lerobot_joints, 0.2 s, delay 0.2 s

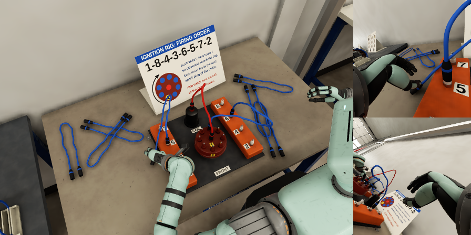R joints -24 71 14 122 -13 45 56, 361 -285 236, 51 71 -48, 24 42 87, 22, tips 12 22 104, 20 57 105, 5 57 105. L joints 13 52 -22 122 150 92 -102, 496 338 78, 54 -13 -83, -56 -79 -24, 21, tips 12 -22 104, 20 -56 105, 5 -56 105. Torso joints 259. Base. Camera 5 449 1052, 52 -23 -83, -44 -90 -3
{"right_j1.pos": -23.8, "right_j2.pos": 71.2, "right_j3.pos": 13.8, "right_j4.pos": 122.3, "right_j5.pos": -12.6, "right_j6.pos": 45.4, "right_j7.pos": 56.4, "right_grip.pos": 27, "right_thumb_x.pos": 12.2, "right_thumb_y.pos": 22.1, "right_thumb_z.pos": 104.2, "right_index_x.pos": 19.7, "right_index_y.pos": 56.8, "right_index_z.pos": 105.1, "right_middle_x.pos": 5.2, "right_middle_y.pos": 56.8, "right_middle_z.pos": 104.7, "left_j1.pos": 13.5, "left_j2.pos": 52.3, "left_j3.pos": -21.8, "left_j4.pos": 122.0, "left_j5.pos": 150.0, "left_j6.pos": 91.8, "left_j7.pos": -101.6, "left_grip.pos": 27, "left_thumb_x.pos": 12.4, "left_thumb_y.pos": -22.4, "left_thumb_z.pos": 104.0, "left_index_x.pos": 19.9, "left_index_y.pos": -56.3, "left_index_z.pos": 104.9, "left_middle_x.pos": 5.5, "left_middle_y.pos": -56.4, "left_middle_z.pos": 105.0, "t1.pos": 259.3, "forward.pos": 0.0, "left.pos": 0.0, "turn_left.pos": 0.0}

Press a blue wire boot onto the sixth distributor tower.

{"right_j1.pos": -24.0, "right_j2.pos": 71.2, "right_j3.pos": 13.9, "right_j4.pos": 122.4, "right_j5.pos": -12.6, "right_j6.pos": 45.4, "right_j7.pos": 56.3, "right_grip.pos": 27, "right_thumb_x.pos": 12.1, "right_thumb_y.pos": 22.1, "right_thumb_z.pos": 104.3, "right_index_x.pos": 19.7, "right_index_y.pos": 56.7, "right_index_z.pos": 105.1, "right_middle_x.pos": 5.4, "right_middle_y.pos": 57.4, "right_middle_z.pos": 104.8, "left_j1.pos": 16.9, "left_j2.pos": 47.6, "left_j3.pos": -23.8, "left_j4.pos": 113.0, "left_j5.pos": 151.9, "left_j6.pos": 87.9, "left_j7.pos": -100.3, "left_grip.pos": 27, "left_thumb_x.pos": 12.4, "left_thumb_y.pos": -22.4, "left_thumb_z.pos": 104.1, "left_index_x.pos": 19.9, "left_index_y.pos": -56.3, "left_index_z.pos": 104.9, "left_middle_x.pos": 5.4, "left_middle_y.pos": -57.1, "left_middle_z.pos": 105.1, "t1.pos": 259.3, "forward.pos": 0.0, "left.pos": 0.0, "turn_left.pos": 0.0}
